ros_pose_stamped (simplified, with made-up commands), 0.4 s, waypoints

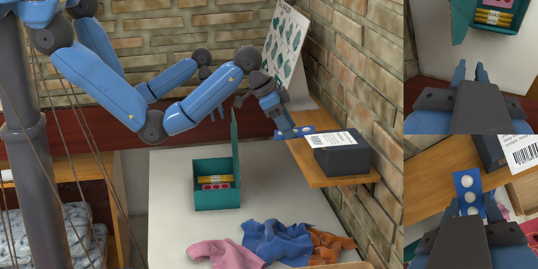R 690 -270 357, 47 -9 -88, -19 -98 0, 54. L 516 231 202, 20 -17 -96, -98 0 -21, 24. Base. Camera 445 -1567 946, 0 91 -41, 100 -3 -6
right_pose: {position: {x: 0.6902, y: -0.2699, z: 0.3572}, orientation: {x: 0.964, y: -0.090, z: 0.248, w: 0.024}}
right_gripper: {position: 0.0543}
left_pose: {position: {x: 0.5163, y: 0.2305, z: 0.2017}, orientation: {x: -0.695, y: 0.706, z: -0.133, w: 0.012}}
left_gripper: {position: 0.0242}
base: {forward: 0.0000, left: 0.0000, turn_left: 0.000}

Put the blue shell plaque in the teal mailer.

right_pose: {position: {x: 0.5587, y: -0.1754, z: 0.3482}, orientation: {x: 0.952, y: -0.047, z: 0.302, w: 0.016}}
right_gripper: {position: 0.0506}
left_pose: {position: {x: 0.5161, y: 0.2309, z: 0.2021}, orientation: {x: -0.695, y: 0.706, z: -0.134, w: 0.013}}
base: {forward: 0.0000, left: -0.0001, turn_left: 0.000}
